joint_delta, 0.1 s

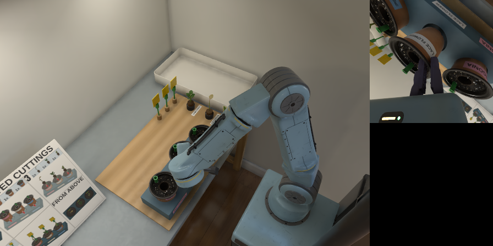R joints -3 17 43 124 -73 73 20, 414 159 940, 34 -43 -84, -53 65 -55, 9. Torso joints 412. Base. Camera 114 556 1797, 37 -50 -78, -83 -55 -4

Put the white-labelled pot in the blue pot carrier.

R490520492513482486544491
